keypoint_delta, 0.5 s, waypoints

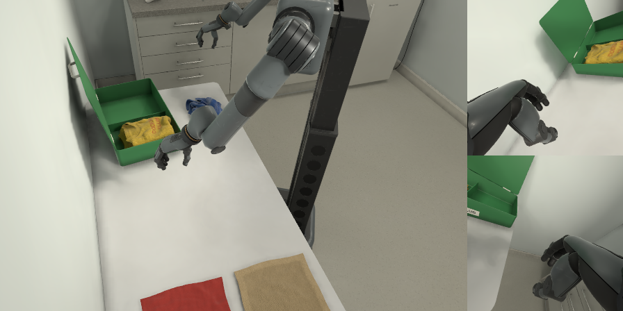R -93 900 1726, -9 100 1, -99 -9 12, 46, tips 16 15 124, 26 78 125, 6 78 125, -15 79 121. L -147 835 812, 1 100 0, 100 -1 -10, 46, tips 17 -15 124, 26 -78 125, 6 -78 125, -15 -78 121. Base. Camera 1106, 4 70 71, 100 -5 0

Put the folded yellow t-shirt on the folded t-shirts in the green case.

R500500501498499500507501500t500500500i501500500m500500500r500500500 L500500500496500501505500500t500500500i500501500m500500500r500501500 B500500666
